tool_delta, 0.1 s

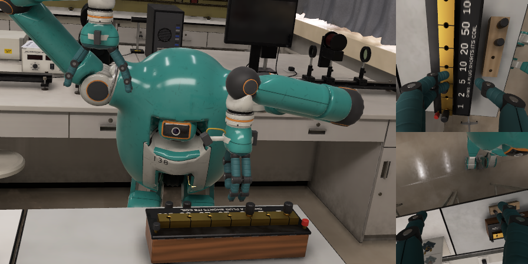R -216 310 1207, 0 100 0, 100 0 3, 126, tips 0 -75 146, 12 74 147, -12 74 147. L 119 471 1012, 2 100 -4, -21 4 98, 47, tips 0 32 145, 12 -31 146, -12 -32 146. Base. Camera 603, 3 32 95, 100 -9 0

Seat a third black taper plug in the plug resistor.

R500500500 L533540514498500500503t500501500i500498500m500498500
